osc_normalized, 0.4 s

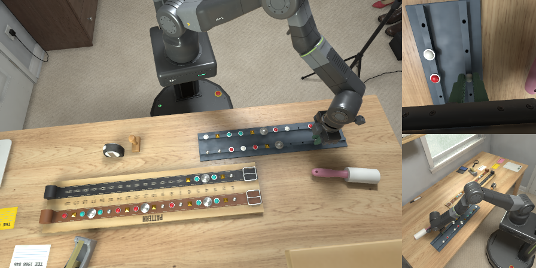R 566 417 42, 0 0 -100, 99 -11 0, 13. Base. Camera 870 -47 928, -43 5 -90, 21 98 -5

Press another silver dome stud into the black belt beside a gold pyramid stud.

[0.021, -0.310, 0.250, 0.000, 0.000, 0.000, 1.00, 0.000, 0.000, 0.000]
